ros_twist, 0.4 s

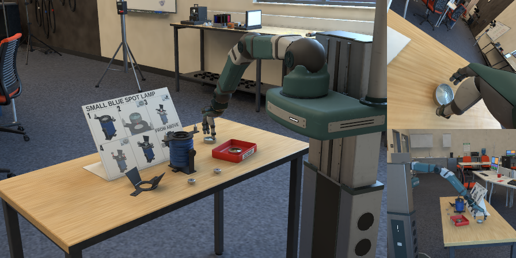R 69 -719 40, 0 1 -100, -1 -100 -1, 71, tips 15 4 124, 21 90 125, 4 90 126. Base. Camera 846 1191 745, -33 -89 -31, -94 35 -2

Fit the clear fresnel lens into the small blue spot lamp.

twist: {linear: {x: -0.001, y: -0.002, z: -0.008}, angular: {x: 0.00, y: 0.00, z: 0.00}}
gripper: {position: 0.072}
thumb: {thumb_x: 0.000, thumb_y: 0.000, thumb_z: 0.000}
index: {index_x: 0.000, index_y: 0.000, index_z: 0.000}
middle: {middle_x: 0.000, middle_y: 0.000, middle_z: 0.000}
cmd_vel: {linear: {x: 0.000, y: 0.000}, angular: {z: 0.000}}
